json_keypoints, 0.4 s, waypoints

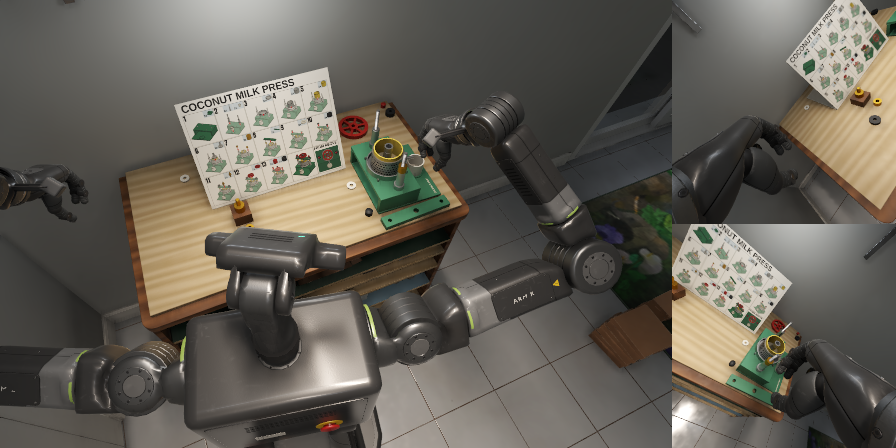R 364 -368 322, 0 0 -100, 99 17 0, 28, tips 15 25 124, 24 68 125, 7 68 125, -10 40 66, -22 40 59. L 367 371 319, 0 -1 -100, -98 18 0, 28, tips 15 -25 125, 24 -68 126, 6 -68 125, -10 -40 66, -22 -39 59. Base. Camera -194 -41 977, 54 -11 -83, -19 -98 1
{"right": {"points": [364.0, -367.4, 441.5, 340.4, -371.9, 321.6, 387.5, -363.8, 321.5], "thumb": [14.7, 25.3, 124.4], "index": [23.7, 68.1, 125.3], "middle": [6.5, 68.2, 125.0], "ring": [-9.8, 40.2, 65.8], "little": [-21.6, 39.6, 59.2]}, "left": {"points": [366.9, 371.6, 438.8, 343.3, 375.2, 318.8, 390.5, 366.7, 318.8], "thumb": [15.1, -25.2, 124.7], "index": [23.5, -68.2, 125.8], "middle": [6.2, -68.2, 125.1], "ring": [-9.9, -40.0, 65.8], "little": [-21.6, -39.5, 59.1]}, "base": [0.0, 0.0, 0.000]}

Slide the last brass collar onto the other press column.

{"right": {"points": [388.7, -249.0, 372.9, 361.3, -245.5, 253.0, 415.0, -252.2, 252.8], "thumb": [14.7, 21.3, 124.4], "index": [23.7, 72.1, 125.3], "middle": [6.5, 72.2, 125.0], "ring": [-9.8, 40.2, 65.9], "little": [-21.4, 39.6, 59.3]}, "left": {"points": [367.5, 370.2, 439.0, 343.6, 373.9, 319.0, 391.2, 365.3, 319.0], "thumb": [15.1, -25.4, 124.7], "index": [23.5, -68.1, 125.8], "middle": [6.1, -68.3, 125.0], "ring": [-10.0, -40.0, 65.4], "little": [-21.1, -39.7, 58.4]}}
